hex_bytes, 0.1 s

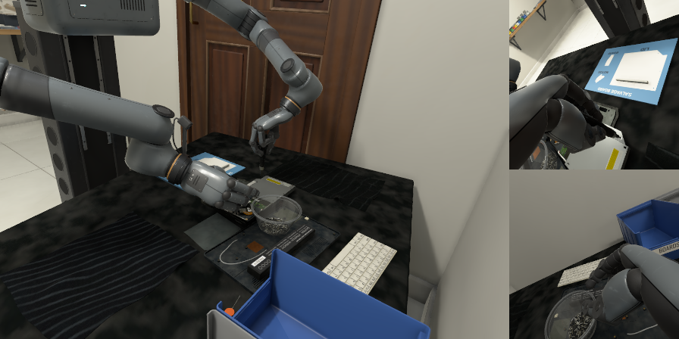R 8 333 573, 72 50 48, 55 -1 -83, 8, tips 17 29 123, 25 63 125, 6 44 75, -13 40 66. L 52 349 858, -1 100 -3, 95 2 31, 8, tips 17 -34 123, 25 -58 124, 6 -59 124, -14 -43 56. Base. Camera 960, 3 44 90, 100 -7 0

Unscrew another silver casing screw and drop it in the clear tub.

800800800800800800E9B8008008008008008008008008008008008008007EC7FF7EA7FC575FFF800800800800800800800800800800800800800800800
